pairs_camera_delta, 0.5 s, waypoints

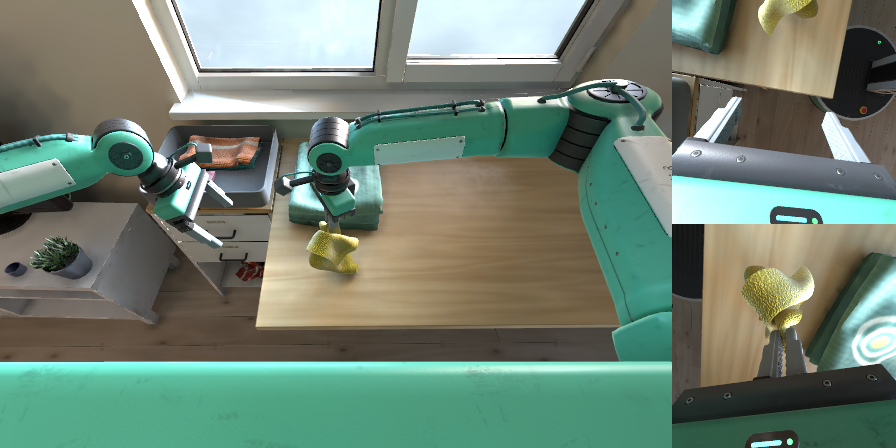R -9 -7 635, 0 58 82, -46 -73 51, 5. L -238 -5 586, 39 53 75, 1 81 -58, 94. Base. Head 0 54. Camera 1459, 0 -58 -81

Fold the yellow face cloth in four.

R: position x=+27 y=-34 z=-72 rotation rx=+2.2 ry=+5.0 rz=+8.0 grip=+2 | L: position x=+8 y=-16 z=-18 rotation rx=+0.4 ry=+8.3 rz=-5.8 grip=+7 | base forward=+0 left=+0 turn_left=+0.0
